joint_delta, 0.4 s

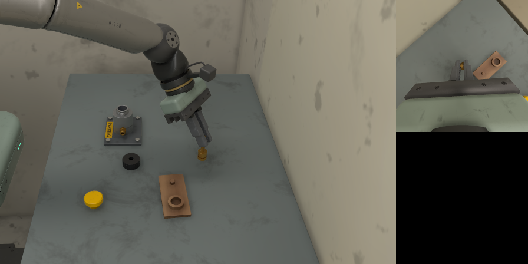R joints -128 -35 -113 110 -73 53 -94, 596 -71 100, 43 -29 -86, -56 -83 0, 8. Torso joints 436. Base. Camera 485 -790 684, 11 78 -61, 99 -8 6

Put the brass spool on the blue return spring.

R627611660608589458460492 B500500500
